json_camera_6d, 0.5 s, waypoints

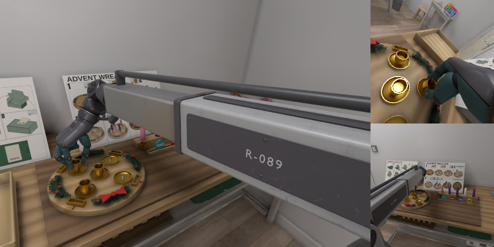R -341 119 654, -9 89 44, -68 27 -69, 24, tips 15 28 122, 24 66 123, 7 68 123, -8 31 78, -18 32 70. Base. Camera 493, 10 -90 -43
{"arm": {"position": [-0.341, 0.119, 0.654], "rotation": [0.730, 0.360, -0.581, -0.678, 0.266, -0.686], "gripper": 0.024, "thumb": [0.015, 0.028, 0.122], "index": [0.024, 0.066, 0.123], "middle": [0.007, 0.068, 0.123], "ring": [-0.008, 0.031, 0.078], "little": [-0.018, 0.032, 0.070]}, "base": [0.000, 0.000, 0.000]}

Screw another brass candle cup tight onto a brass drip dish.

{"arm": {"position": [-0.341, 0.120, 0.653], "rotation": [-0.207, 0.415, -0.886, -0.974, -0.176, 0.145], "gripper": 0.007, "thumb": [0.017, 0.040, 0.118], "index": [0.023, 0.058, 0.121], "middle": [0.006, 0.061, 0.121], "ring": [-0.008, 0.030, 0.071], "little": [-0.016, 0.030, 0.063]}, "base": [0.000, 0.000, 0.000]}
